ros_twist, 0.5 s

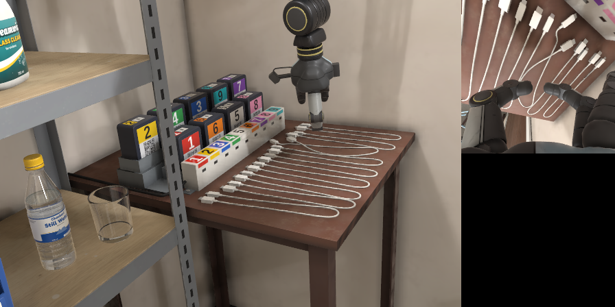R 531 -312 75, -1 -15 -99, 33 -93 13, 19, tips 0 -22 158, 30 125 156, 0 20 160, -30 125 157. Base. Camera 191 823 484, 43 -82 -37, -90 -43 -9

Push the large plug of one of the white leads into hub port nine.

twist: {linear: {x: 0.036, y: -0.053, z: 0.004}, angular: {x: -0.09, y: -0.56, z: -0.40}}
gripper: {position: 0.019}
thumb: {thumb_x: 0.000, thumb_y: 0.000, thumb_z: 0.000}
index: {index_x: 0.000, index_y: 0.000, index_z: 0.000}
middle: {middle_x: 0.000, middle_y: 0.000, middle_z: 0.000}
ring: {ring_x: 0.000, ring_y: 0.000, ring_z: 0.000}
cmd_vel: {linear: {x: 0.000, y: 0.000}, angular: {z: 0.000}}
